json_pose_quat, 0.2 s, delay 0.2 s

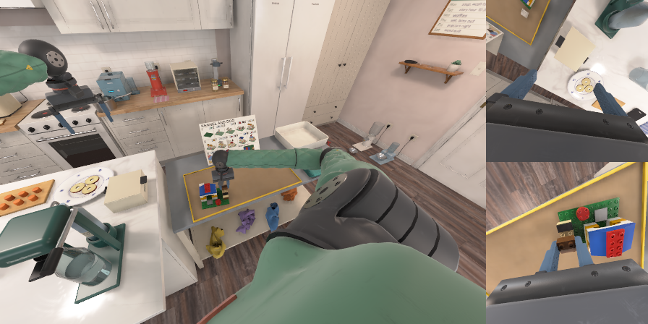R 599 -386 122, 0 0 -100, 51 86 0, 31. L 899 -36 534, 0 0 -100, 0 100 0, 110. Camera 124 -63 847, 52 -51 -69, -70 -71 0
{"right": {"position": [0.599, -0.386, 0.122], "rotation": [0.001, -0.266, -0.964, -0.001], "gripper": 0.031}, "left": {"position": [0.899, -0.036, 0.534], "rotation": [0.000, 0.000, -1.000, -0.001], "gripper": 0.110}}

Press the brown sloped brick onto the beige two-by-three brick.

{"right": {"position": [0.599, -0.386, 0.106], "gripper": 0.000}, "left": {"position": [0.899, -0.036, 0.533], "rotation": [0.001, 0.000, -1.000, -0.001]}}
